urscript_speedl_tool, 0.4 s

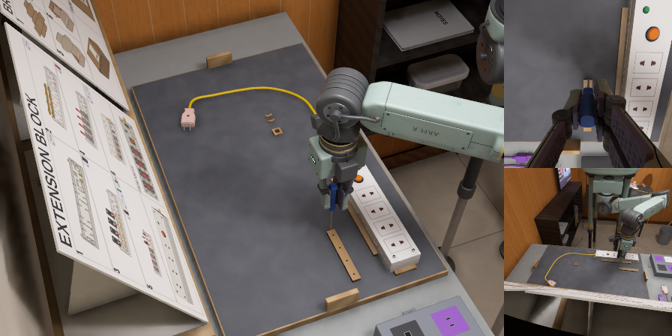R 120 1003 783, 0 100 1, 94 -1 35, 14. Base. Camera 1124, -2 76 65, 100 2 0

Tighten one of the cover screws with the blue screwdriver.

speedl(in_tool([-0.007, 0.007, -0.078, 0.01, -0.01, -0.26]), a=5)
rq_move(244)
set_base([0.000, 0.000, 0.000])
